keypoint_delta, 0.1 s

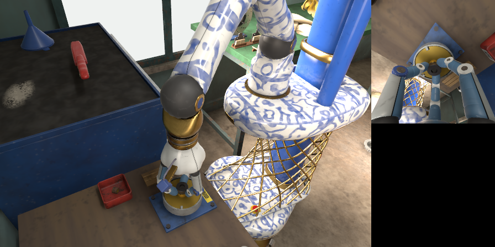R -6 501 375, 0 100 1, -62 -1 79, 21, tips 0 -18 146, 22 4 146, -9 13 145. Camera 1366, 0 64 77, 100 0 0

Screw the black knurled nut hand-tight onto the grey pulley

R499499499497501490503500509t500532479i454486465m529471469
